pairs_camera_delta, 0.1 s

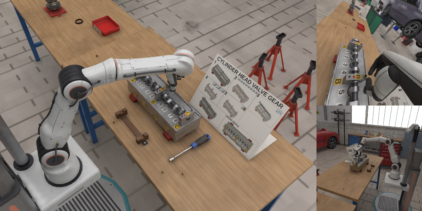R 60 -96 1428, 0 65 76, -10 -75 65, 1, tips 24 50 154, 26 84 157, 9 62 105, -14 57 94, -31 56 84. Base. Camera 1178, 0 -65 -76

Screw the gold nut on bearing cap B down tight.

position x=-25 y=-1 z=+2 rotation rx=+0.0 ry=+0.0 rz=+0.0 grip=-1 thumb thumb_x=+0 thumb_y=+0 thumb_z=+0 index index_x=+0 index_y=-1 index_z=+0 middle middle_x=+0 middle_y=+0 middle_z=+0 ring ring_x=+0 ring_y=+0 ring_z=+0 little little_x=+0 little_y=+0 little_z=+0 | base forward=+0 left=+0 turn_left=+0.0
